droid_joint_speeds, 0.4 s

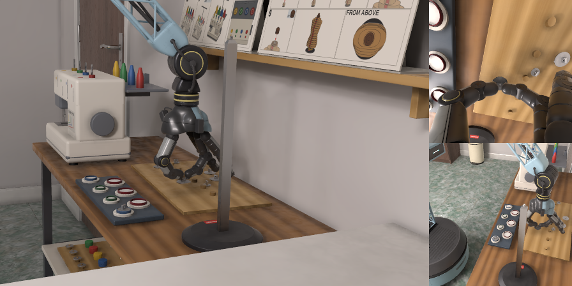R joints -3 60 -3 76 4 44 -20, 866 13 45, 0 0 -100, 95 31 0, 5, tips 0 -16 158, 30 115 165, 0 12 160, -30 115 164. Torso joints 504. Camera 507 -1286 418, 31 93 -21, 95 -31 4

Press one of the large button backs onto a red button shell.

[0.01, -0.33, 0.01, 0.64, -0.01, -0.30, -0.02, 0.99, 0.000, 0.000, 0.000, 0.000, 0.000, 0.000, 0.000, 0.000, 0.000, 0.000, 0.000, 0.000, 0.000]
